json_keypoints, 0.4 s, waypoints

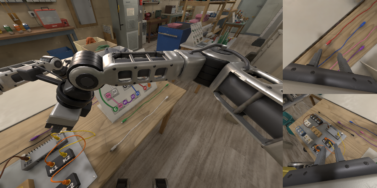R 255 239 1041, -14 65 -75, 98 20 -1, 26. L 596 401 894, 33 -5 -94, -13 -99 0, 50. Base. Head 0 45. Camera 121 0 1296, 71 0 -71, 0 -100 0
{"right": {"points": [271.4, 160.7, 1130.8, 232.3, 234.4, 1041.5, 277.6, 243.5, 1041.2]}, "left": {"points": [555.7, 406.7, 1006.6, 591.3, 366.6, 893.7, 600.3, 435.7, 893.5]}, "base": [0.0, 0.0, 0.000], "head": [0.002, 0.785]}

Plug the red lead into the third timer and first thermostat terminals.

{"right": {"points": [271.6, 159.5, 1129.9, 232.9, 233.8, 1040.9, 278.3, 243.0, 1040.9]}, "left": {"points": [576.7, 404.9, 975.4, 613.4, 373.7, 862.6, 620.1, 425.0, 862.4]}, "base": [0.0, 0.1, 0.000]}
